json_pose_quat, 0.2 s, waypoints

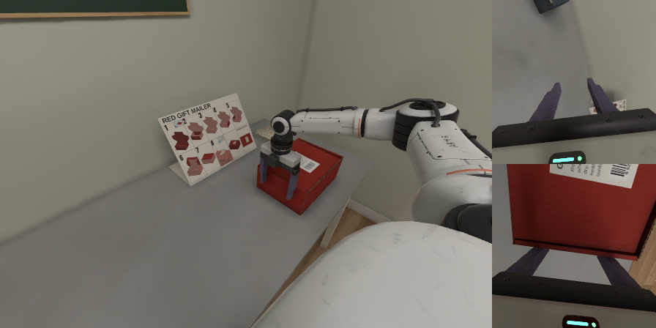R 447 -488 82, 0 0 -100, -100 -6 0, 110. L 464 231 193, 80 -28 -53, 50 -17 85, 60. Base. Head -42 38. Camera 134 -58 597, 58 -53 -62, -67 -74 0
{"right": {"position": [0.447, -0.488, 0.082], "rotation": [0.001, 0.729, -0.685, -0.001], "gripper": 0.110}, "left": {"position": [0.464, 0.231, 0.193], "rotation": [0.396, 0.711, 0.509, 0.282], "gripper": 0.060}, "base": [0.000, 0.000, 0.000], "head": [-0.734, 0.664]}

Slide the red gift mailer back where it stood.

{"right": {"position": [0.447, -0.486, 0.082], "rotation": [0.001, 0.728, -0.685, -0.001]}, "left": {"position": [0.464, 0.230, 0.193]}}
